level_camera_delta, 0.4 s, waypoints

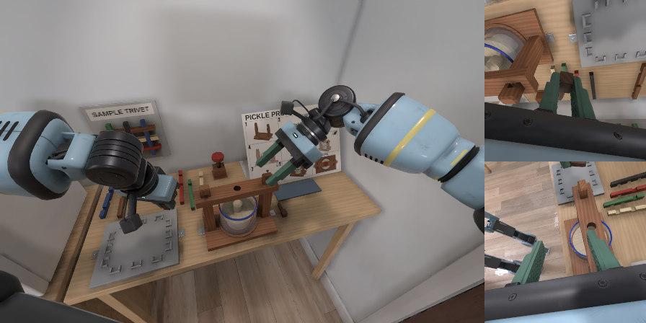R 59 320 348, -69 69 -20, -27 0 96, 59. L -191 395 309, 6 95 32, -99 1 15, 17. Base. Camera 592, 0 64 77, 100 0 0

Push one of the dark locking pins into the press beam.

R500500500500500501500 L560480460498453499483 B500500500
